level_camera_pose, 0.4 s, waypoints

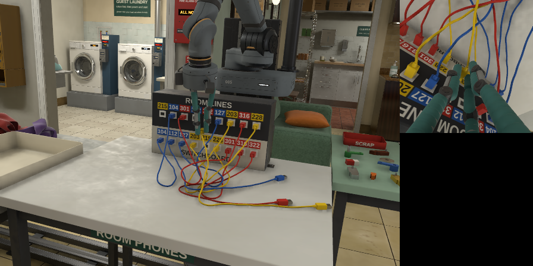R 15 267 1045, 6 98 18, -49 19 -85, 19. Base. Camera 396, 1 26 97, 100 -5 0
R504567511506598518451519415019 B500500500

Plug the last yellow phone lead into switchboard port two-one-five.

R504579512505598518451518415010
